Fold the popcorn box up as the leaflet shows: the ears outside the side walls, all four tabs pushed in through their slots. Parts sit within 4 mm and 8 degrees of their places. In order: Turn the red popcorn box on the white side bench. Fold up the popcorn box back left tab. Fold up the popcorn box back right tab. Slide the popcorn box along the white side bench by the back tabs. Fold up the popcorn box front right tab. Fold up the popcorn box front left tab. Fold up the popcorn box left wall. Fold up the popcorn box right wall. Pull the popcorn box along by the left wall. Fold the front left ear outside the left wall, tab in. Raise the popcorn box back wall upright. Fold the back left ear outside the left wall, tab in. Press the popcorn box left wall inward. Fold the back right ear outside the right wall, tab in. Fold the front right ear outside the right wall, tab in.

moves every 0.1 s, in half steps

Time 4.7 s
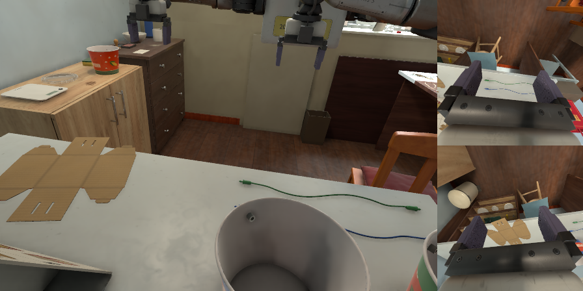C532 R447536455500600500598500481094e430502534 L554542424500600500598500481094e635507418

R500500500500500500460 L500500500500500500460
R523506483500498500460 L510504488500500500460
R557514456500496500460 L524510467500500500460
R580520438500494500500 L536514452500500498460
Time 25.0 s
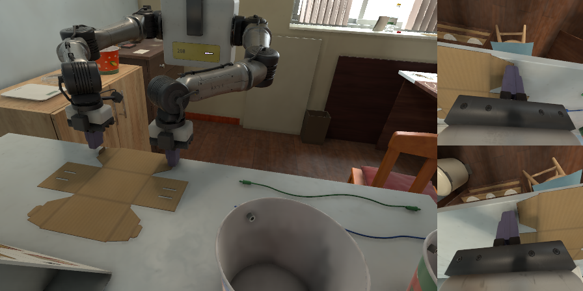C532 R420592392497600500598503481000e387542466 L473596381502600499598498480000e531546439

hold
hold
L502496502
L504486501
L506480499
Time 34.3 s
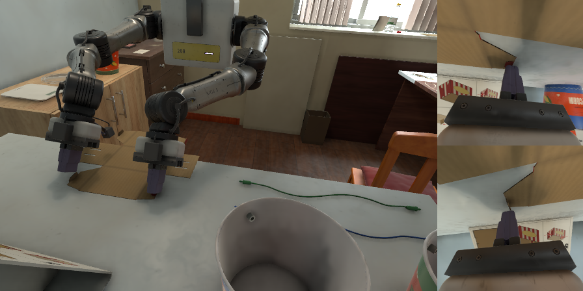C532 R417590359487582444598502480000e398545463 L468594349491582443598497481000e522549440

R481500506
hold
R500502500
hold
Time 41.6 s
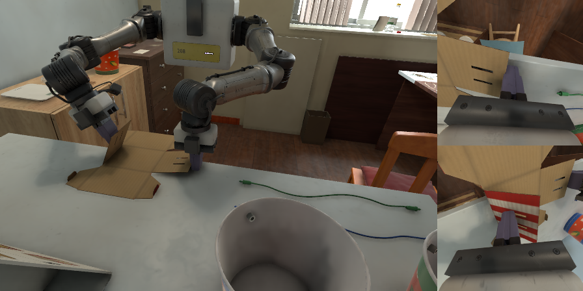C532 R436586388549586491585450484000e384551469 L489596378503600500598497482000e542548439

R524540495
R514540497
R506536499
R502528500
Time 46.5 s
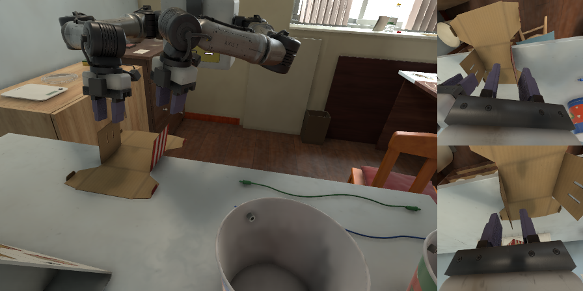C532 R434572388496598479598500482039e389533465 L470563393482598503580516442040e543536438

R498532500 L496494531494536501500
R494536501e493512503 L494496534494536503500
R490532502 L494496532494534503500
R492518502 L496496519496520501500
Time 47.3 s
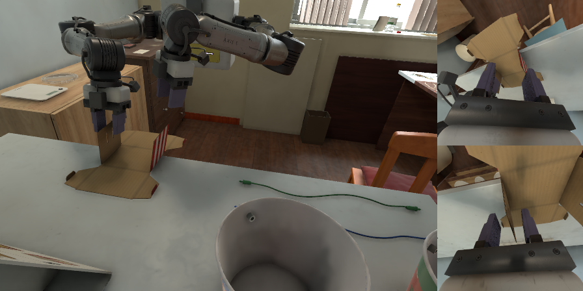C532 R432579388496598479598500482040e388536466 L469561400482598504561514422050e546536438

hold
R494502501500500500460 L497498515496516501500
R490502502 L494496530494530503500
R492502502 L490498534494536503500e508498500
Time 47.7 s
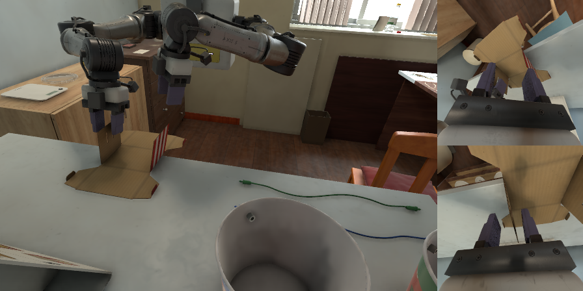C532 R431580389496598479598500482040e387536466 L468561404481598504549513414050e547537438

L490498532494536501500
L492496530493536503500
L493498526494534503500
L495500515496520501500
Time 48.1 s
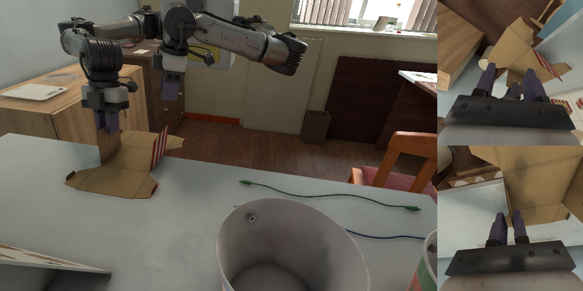C532 R431580389497598479598500482011e387537466 L466561410481598504525509404050e548537438

hold
L500500500
hold
hold
hold
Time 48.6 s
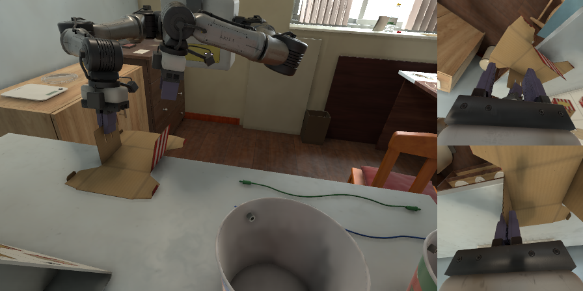C532 R431580389496598479598500482001e387537466 L466561410481598504525509403050e548537438

R499498504504504499500 L499500506498516500500
R498494509508508498500 L498502513496530503500
R499492515514512497500 L499502515496534503500
R498492519520516496500 L500502512496534503500
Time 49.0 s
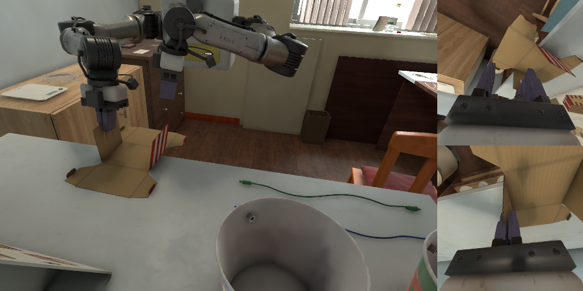C532 R430579391497599486597500476001e388536466 L466561413480598505507507400050e549538439

R496492519521518494500 L502504508498534500500
R494492522523520492500 L502504508498534500500
R492492524523520492500 L500504508498534502500
R490494524523520492500 L500504508496534503500
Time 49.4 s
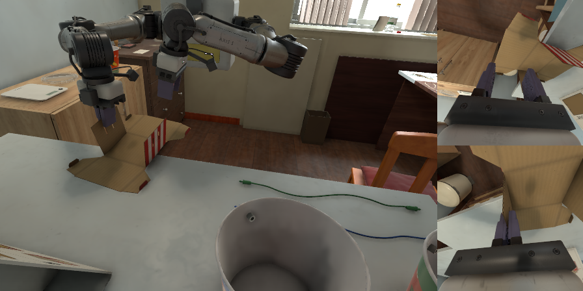C532 R429577395500600500593500464001e389536465 L466561414481598508484505401050e548539439

R490496524524522489500 L498506509496534501500e498500500
R490496524524522487500 L496506509498534500500e494498499
R488496525522520488500 L494506509498534502500e494502499
R486498525520520488500 L494508511498532502500e494506499
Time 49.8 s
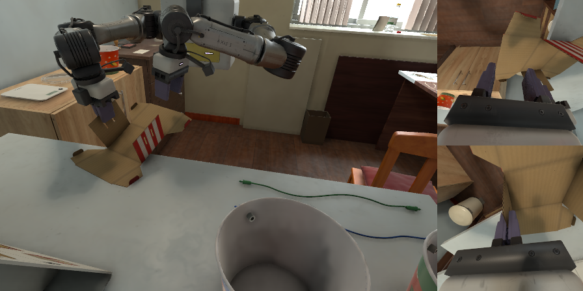C532 R427576401512598519585500448001e387537466 L465563416482598511455502411050e548539438

R488498523520520486500 L494508511498532502500e494502499
R490500520518518488500 L494512509498532500500
R494500513511510494500 L495524505498520500500
R497500505504502497500 L498540502
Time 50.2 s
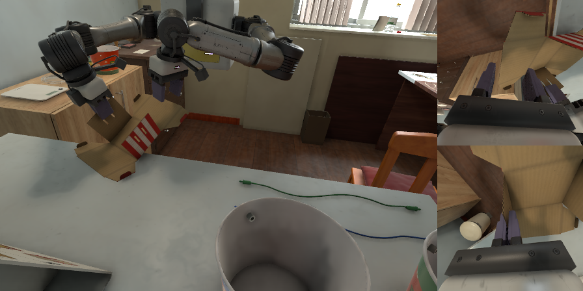C532 R425575405522594528578500437001e384540467 L464566418484598514437501422050e546541438

L500546502
R502500502 L500540498
R505500503494500503500 L497522493
R505502507489500508500 L492506491
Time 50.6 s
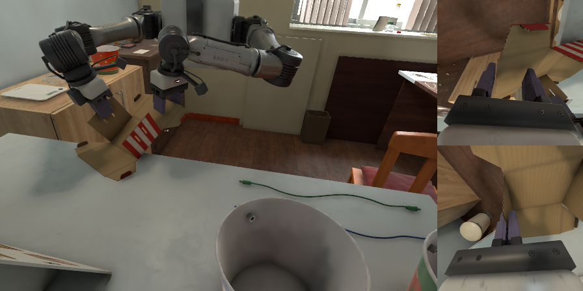C532 R425575405521594526578500437001e383540468 L464574418484598514437501422050e546545439

R509502513484500513500 L490500492
R514502518479500516500e470488514 L492502489
R516506521475498519500 L491504487
R518508521474498521500 L487508484
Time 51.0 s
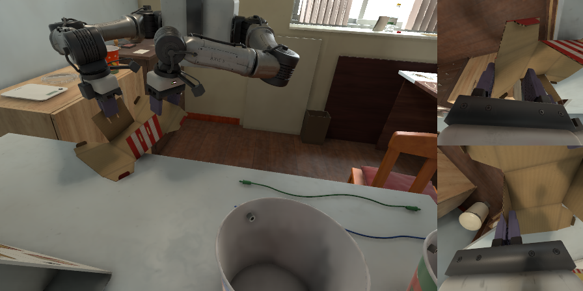C532 R427576408508599510578500437001e377538471 L462574416484598514437501422051e544545439

R518508521474498521500 L484514481
R516510519473500519500 L484518479
R514512518475500519500 L484520479
R513512516479498516500 L484520483
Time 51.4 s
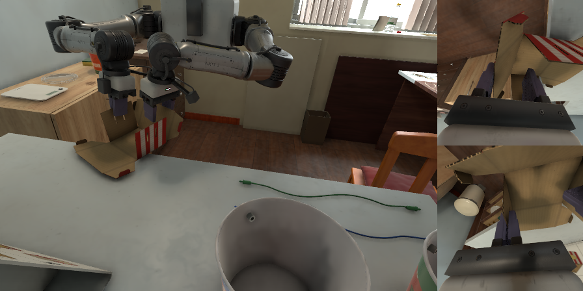C532 R431579413492599489578500437001e374537472 L458578411484598514437501422051e539546438

R508508509488498510500 L492514489
L497504496
R500500500500500500500
hold
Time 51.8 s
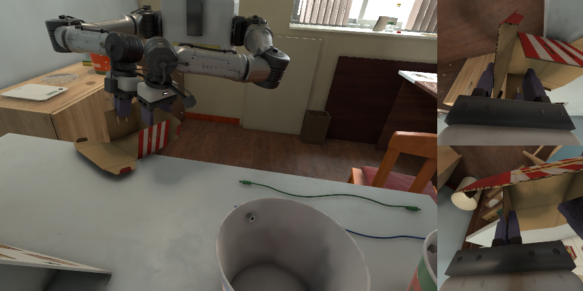C532 R432580414487598483578500437001e374537472 L457580410484598514437501422050e537547438

L500500500498500500460
L500500500500500500460
L500500498500500500460
hold
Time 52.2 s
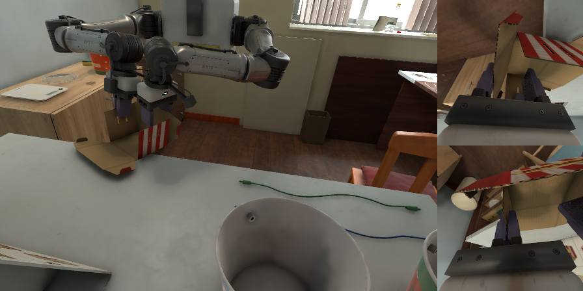C532 R432580414487598484578500437001e374537472 L457580409484598513437500422050e537547438

hold
hold
hold
hold
L500500500500500500460
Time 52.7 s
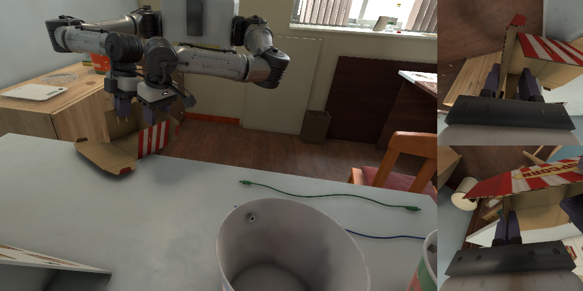C532 R432580414487598484578500437001e374537472 L457580409484598513437500422036e537547438

hold
hold
hold
hold
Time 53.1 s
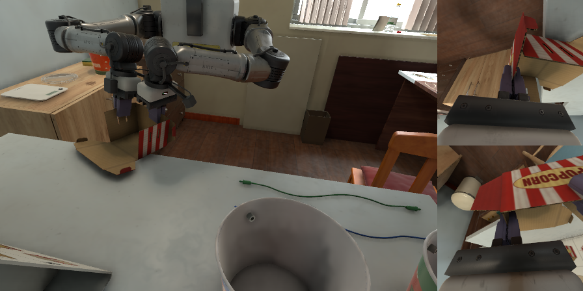C532 R432580414487598484578500437001e374537472 L457580409484598513437500422001e537547438

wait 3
R500500500500500500540
R500500500500500500540
R500500500500500500540
R500500500500500500540
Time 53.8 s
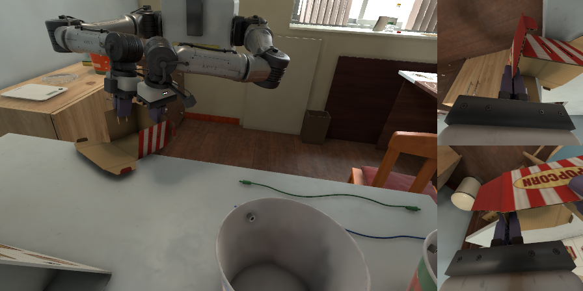C532 R432580414487598484578500438008e374537472 L457580409484598513438500422001e537547438

R500500500500500500537
hold
hold
hold
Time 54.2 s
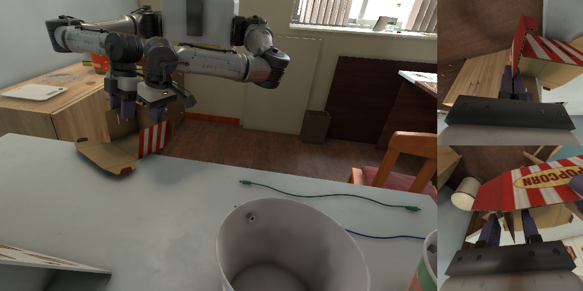C532 R432580414487598484578500438044e374537472 L457580409484598513437500422001e537547438

hold
hold
R485500485500504500500
R459500455502508498500
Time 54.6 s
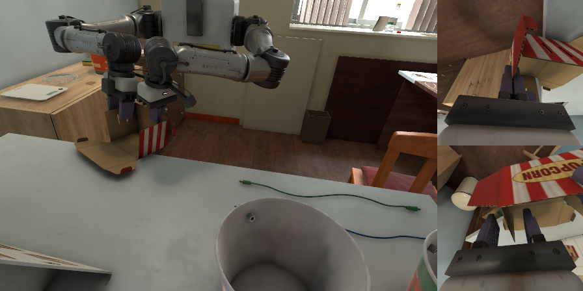C532 R429580411487598484577500436045e374537472 L457580410484598513437500422001e537547438

R438504432503514495500e506500497
R428510424503516493500e507500497
R426516425504516491500
R426520425504518491500
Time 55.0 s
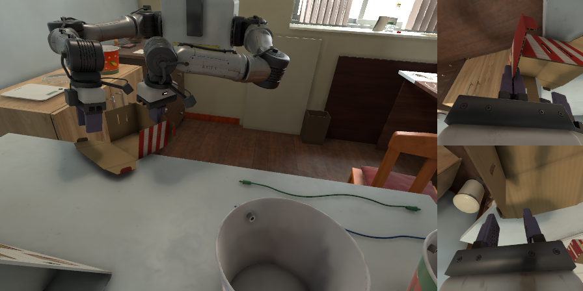C532 R414582395491599489568498427045e376538471 L457580409484598513437500422001e537547438

R435526429503516493500
R445536435504510497500 L500500500
R462546452502504498500
R484556479
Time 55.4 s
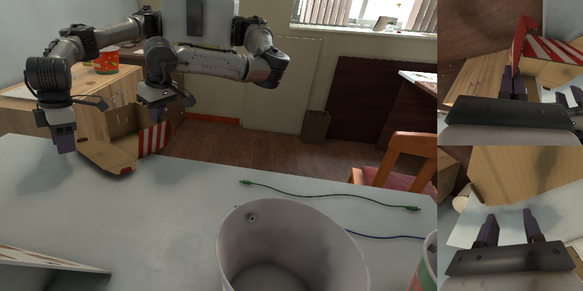C532 R403591383494600492563498423045e387541466 L457579409484598513437500422001e537547438

R500548500
R510524512
R515494515502502500500
R513474516507502495500
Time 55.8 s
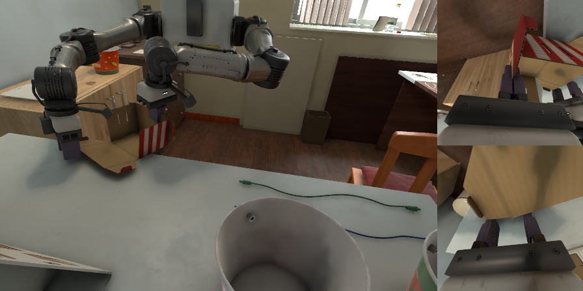C532 R405594385494600493563498422045e386545467 L457580410484598513437500422001e537547438

R513464516508508490500e491478504
R514462522508518486500
R518464529503526485500
R521468533500530488500
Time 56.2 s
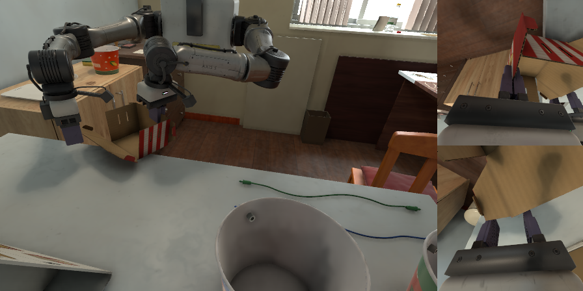C532 R408585390503600497550495414045e381541469 L457579409484598513437501422001e537547438

R521474537498532490500
R524482538498534492500
R526490540499526496500
R528496539500514498500
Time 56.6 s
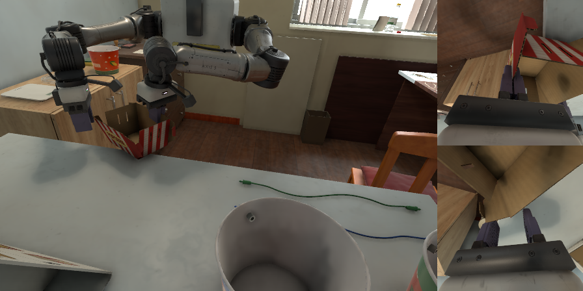C532 R413581397507600494532493406045e373541473 L457580410484598513437500422001e537547438

R527502536
R524506530500502500500
R522506520
R523506512e504500497
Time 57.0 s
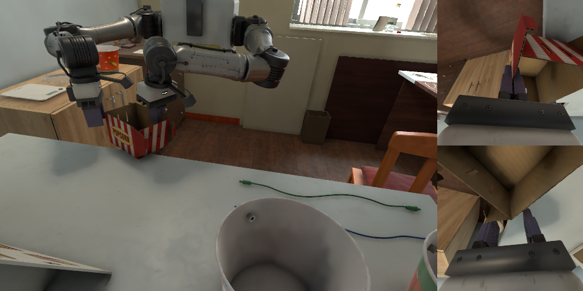C532 R418581404507600494529492405045e370542475 L457580410485598513437500422001e537547438

R523508506e506496497
R523508502
R520504496
R515502493
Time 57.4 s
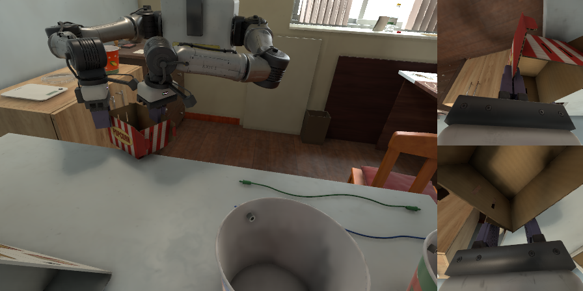C532 R423582404507600494530492405045e372541474 L457580409484598513438500422001e537547438

R513502491
R513502491
R513504493
R513504493
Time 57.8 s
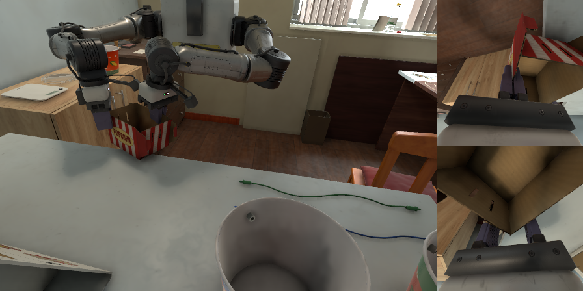C532 R424582403508599493531491405045e374542473 L458580409483598514438500421001e538547438

R511504494
hold
R500494500503500504500
R488476500503492506500
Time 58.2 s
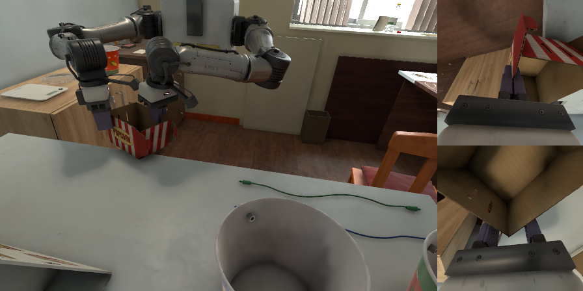C532 R424582403509599494533491406045e374542473 L458579409482597514438500422001e538547439

R481454506501482506500
R479436518499474506500
R486444521499476504500
R494472513
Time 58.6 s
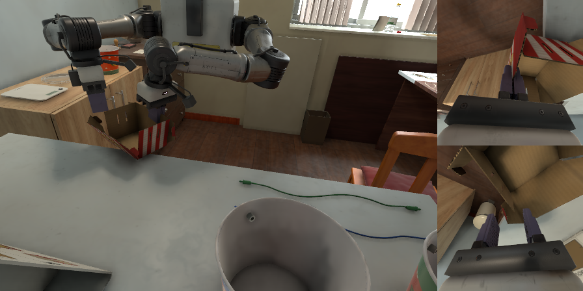C532 R420570406507600494548492413045e371536474 L457580410483598513437500422001e538547438

R499494504500496500500
hold
hold
R470502463502500502500
